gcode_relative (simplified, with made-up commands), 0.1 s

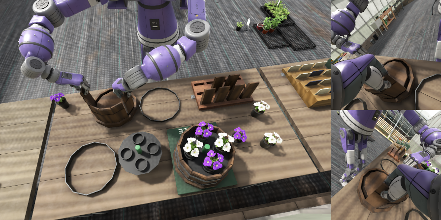R 431 -340 175, -1 4 -100, -24 97 4, 7, tips 15 36 124, 21 58 126, 4 58 126, -12 56 122. L 453 -115 176, -1 -3 -100, 44 90 -3, 7, tips 15 -35 125, 22 -57 126, 3 -57 125, -13 -56 122. Base. Camera 932 120 838, -51 -5 -86, -5 100 -3

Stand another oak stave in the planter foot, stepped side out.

T1 G91 G1 X3.0 Y3.3 Z-2.3 A-0.6 B-0.4 C0.5 S0.0
T2 G91 G1 X2.0 Y-4.5 Z-2.4 A0.0 B0.0 C0.0 S0.0
